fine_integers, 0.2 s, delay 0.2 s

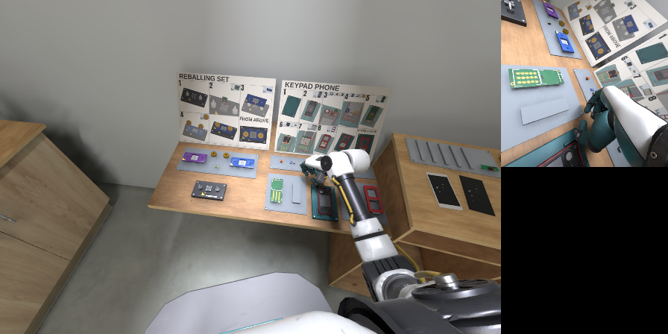R 489 -340 32, 0 1 -100, 93 37 1, 6, tips 18 31 106, 18 62 107, 6 43 73, -10 40 66, -21 39 59. Base. Camera 64 -22 701, 61 -12 -78, -20 -98 0
48855,-33977,3203,-17556,-26029,-127,632,1754,3136,10620,1803,6190,10741,591,4346,7337,-1007,4001,6561,-2130,3933,5929,0,0,0

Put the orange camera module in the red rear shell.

59210,-28331,3140,-24234,-19980,22,587,1752,3186,10647,1800,6132,10761,634,4399,7356,-981,4002,6650,-2091,3928,5923,3,3,-2
